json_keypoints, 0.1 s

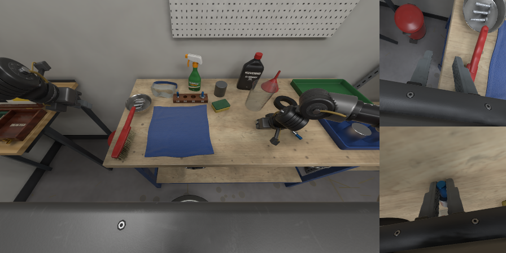R 509 -372 918, 45 0 -89, 0 100 -1, 13. L 480 420 1103, 48 0 -88, -1 -100 0, 34. Base. Head 0 54. Camera 123 0 1461, 58 0 -81, 0 -100 0
{"right": {"points": [454.5, -371.0, 1024.7, 509.1, -388.2, 917.9, 509.1, -355.0, 917.7]}, "left": {"points": [422.7, 420.4, 1208.8, 479.7, 393.0, 1103.3, 480.1, 447.2, 1103.4]}, "base": [0.0, 0.0, 0.000], "head": [-0.001, 0.951]}

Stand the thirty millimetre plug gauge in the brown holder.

{"right": {"points": [458.0, -359.0, 1059.5, 514.5, -370.3, 953.8, 512.6, -350.5, 952.5]}, "left": {"points": [422.6, 420.4, 1208.8, 479.6, 393.1, 1103.3, 480.0, 447.3, 1103.4]}, "head": [0.002, 0.951]}
